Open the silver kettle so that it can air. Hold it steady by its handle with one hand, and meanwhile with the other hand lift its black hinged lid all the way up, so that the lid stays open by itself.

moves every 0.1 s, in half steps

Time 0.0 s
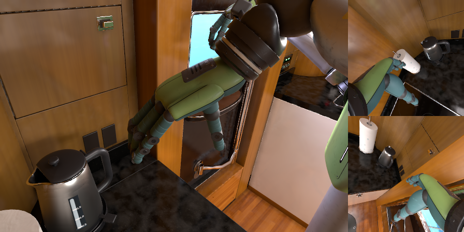C532 R544549417500600500400500494096t515488623i521606624m504606625r487607622l472604602e603542485 L503558317500600500600500507096t515512623i521394624m504394625r487393622l472396602e583540259

hold
Lm500502500
Li498500500m500519499r500511501l500502501
Li496500500m500544485r500542494l502524507
Li495500500m502556462r502564467l506554496
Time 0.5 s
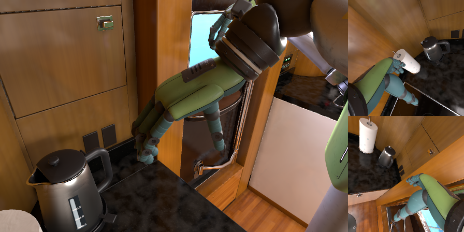C532 R544549417500600500400500494096t515488623i521606624m504606625r487607622l472604602e603542485 L503558317500600500600500507086t515512623i518395624m504426618r487421621l473409608e583540259

Lm502543456r503553448l507562468
Li498500500m502519468r502524454l504539454
Lm501505486r501504475l502513462
Lm500501494l500499483
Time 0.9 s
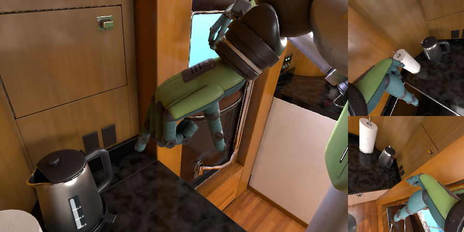C532 R544549417500600500400500494096t515488623i521606624m504606625r487607622l472604602e603542485 L503558317500600500600500507071t515512623i516395624m506457579r490460569l478461563e583540259

Li499501500m500500495r500500496l501500495
R493508495497502502500t500506501i500494501m500494500r500494500l500496502 L492502502503500501500t500494501i499506501l501500498
R479522487490504503500t500511501i500489501m500488500r500488500l500491504 L481506506505498502500t500489501i500511501
R459540477484506504500t500511501i500488501m500488500r500488500 L464514513511496503500t500488501i500514501l500500499
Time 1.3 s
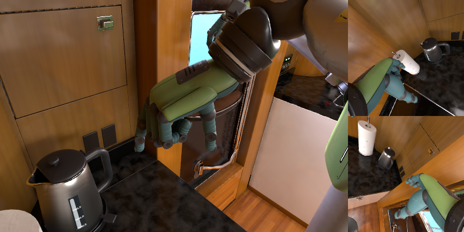C532 R541552415498600495400498496087t515496624i521597626m504598625r488598622l472598605e602543485 L500559318499600503600501508059t515504624i515404625m506456574r490460566l479461560e583540260

R443558468477510508500t500512500i500488500m500488500r500488500 L448520518516494505500t500487500i500513500
R434568464473514509500t500512500i500489500m500488500r500488500l501495503 L440522520519494505500t500487500i500513500
R433572462471514510500t500512500i500489500m500488500r500488500l501491503 L439522523519492505500t500487500i500512500
R431572463469514511500t500507500i500495500m500493500r500494500l501489503 L439522525520492507500t500486500i500512500
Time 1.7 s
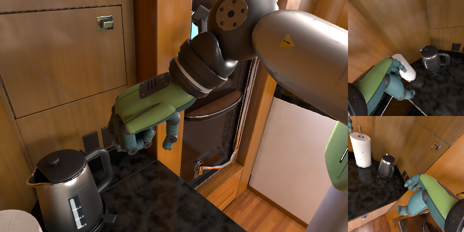C532 R526566406490596476401492507059t515510624i521583626m504584625r488584622l473590609e596554485 L487564323495599516599503514036t515489624i515420625m506456574r490460566l479461560e578540263

R431572468469514511500t500510500i500496500m500498500r500495500l500490501e476560498 L438522524522494506500t500495500i500504500
R431572468470514512500t500501500m500498500r500498500l500497500e476560495 L439522523522494506500t500485498i501514498m500500497r500500498l500500498
R429572469470514512500t500503500i500496500m500496500r500496500l500497500e476566490 L440524525520492507500t500499500i500502500m501500500r500500501l501500500
R430572470469514511500t501509499i500494499l500498500e477572488 L441526526520492507500t500498500m500500501r500500501
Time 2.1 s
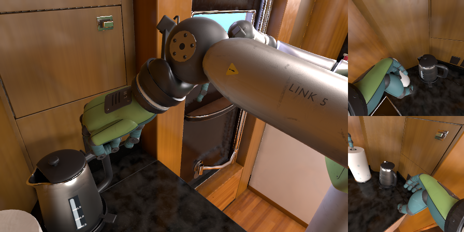C532 R510582399479588456403487520051t515514624i521580626m504580625r488580622l473583609e590568484 L474569329490595531598505519021t515479624i516429625m507457573r490460565l479461559e571541267

R430574473467514511500t501522497i500488499m500493499e478576485 L440526525522492506500r500500501l500500501
R431572475467514511500t500503500i500498500m500498500 L442526524522492506500
R430572478467516511500t499493501i500503501m500501500 L443528525523492508500
R432572481467516511500m500502500 L443530525523492508500
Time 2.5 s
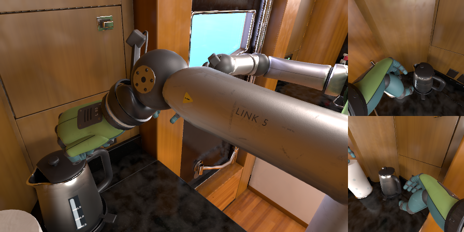C532 R494597393467573440407485533042t515520624i521577626m504578625r488579622l473581609e586584479 L461575336483588545597505525024t515481624i515426625m506456575r490460566l478461560e565542271

R433570483467516511500i500503500 L445532524523492508500
R437566485466516512500 L448532525523492508500
R440560488467516511500e496582461 L451532523522492506500
R442560491467516511500e500580456 L453532522522492506500
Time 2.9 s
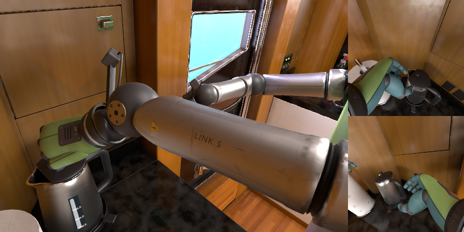C532 R480610390455554429412488546047t515516625i521578625m504578625r488579622l473581609e584603472 L449581341477578558595505531024t515481624i515426625m506456575r490460566l478461560e558546276

R444556495467516511500e504582450 L457534522523492508500
R447556500467518511500e509586442 L462536522525492507500
R451552502467518511500e512582436 L462538519525492507500
R455548505467516511500 L466538517523492508500
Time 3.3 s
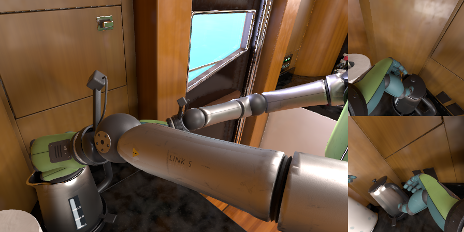C532 R468620389442531424419493559047t515516625i521578625m504578625r488579622l473581609e585620460 L440589347469565569593504537024t515481624i515426625m506456575r490460566l478461560e553550280

R458544507467516511500e516566427 L472540516522492506500
R466538510471516510500e513550433 L477536513519492505500
R474530510475512509500e511536443 L483532510516492505500
R483520510482510508500e508524457 L491524508514496504500
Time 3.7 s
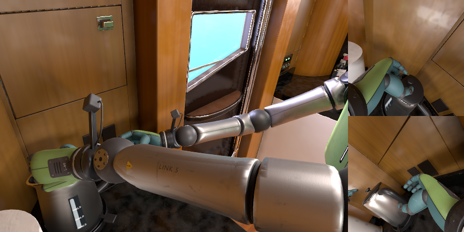C532 R461627392434511426425500566047t515516625i521578625m504578625r488579622l473581609e588631446 L436596350464554576591502542024t515481624i515426625m506456575r490460566l478461560e549552284

R488514507487508505500e506514469 L495516503510498501500
R493506504e502508483 L497508499505498502500
L498502501
hold
